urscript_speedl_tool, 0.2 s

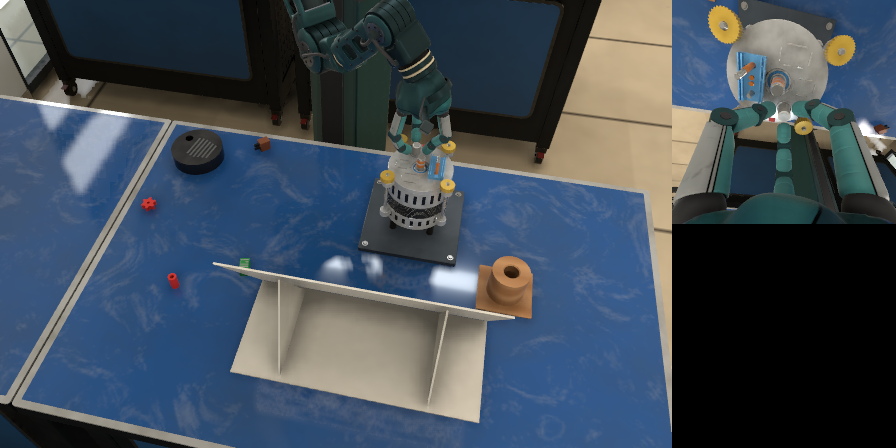R 140 795 830, 0 100 0, -85 0 53, 24, tips 0 -20 152, 17 10 153, -17 10 153. Base. Camera 981, -1 78 63, 100 1 0

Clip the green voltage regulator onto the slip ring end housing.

speedl(in_tool([0.011, 0.007, -0.116, 0.00, 0.00, 0.00]), a=5)
rq_move(209)
set_thumb([0.000, -0.015, 0.000])
set_index([0.011, 0.008, 0.000])
set_middle([-0.013, 0.007, 0.000])
set_base([0.000, 0.000, 0.00])
